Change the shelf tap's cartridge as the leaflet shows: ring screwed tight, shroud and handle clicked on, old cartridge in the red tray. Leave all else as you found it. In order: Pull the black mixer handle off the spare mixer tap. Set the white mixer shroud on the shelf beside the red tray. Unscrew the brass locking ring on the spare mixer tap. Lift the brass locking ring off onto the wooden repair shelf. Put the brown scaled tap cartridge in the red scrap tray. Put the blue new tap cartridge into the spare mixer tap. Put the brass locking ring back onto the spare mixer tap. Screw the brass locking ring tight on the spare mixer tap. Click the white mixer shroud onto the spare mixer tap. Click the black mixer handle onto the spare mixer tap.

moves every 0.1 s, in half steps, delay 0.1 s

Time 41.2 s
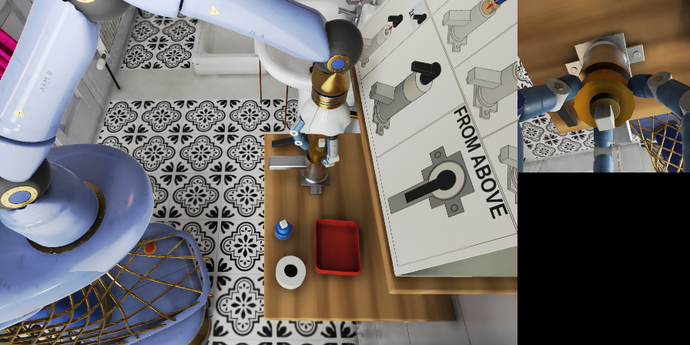C560 R527646345504600500433503426044t500471646i526516646m473515646e448556343

R500498500496394500500i482488492
R500498500496390500500
R500498500496390500500
R501500498496392500500
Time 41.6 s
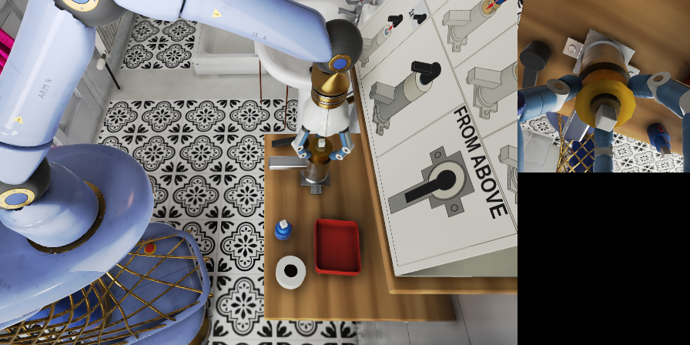C560 R527646345505600500503500400044t500471646i526516646m474515646e449554338

R501500498495392502500
R500498500495390502500
R502498501496390500500
R502500501496392500500
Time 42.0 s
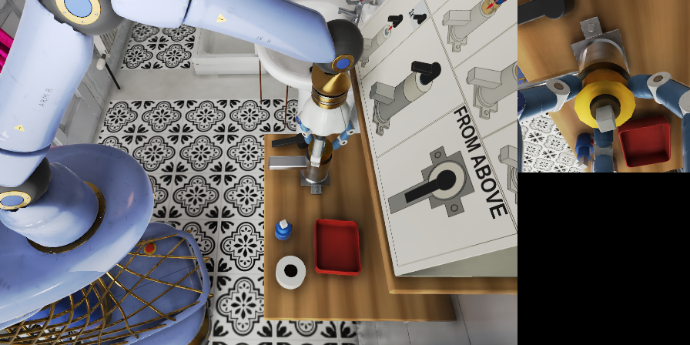C560 R527645345504600500575497434044t500471646i526516646m473515646e450553332

R502500501496392500500
R502500501496390500500
R502500501496390500500
R502500501496390500500i484488492
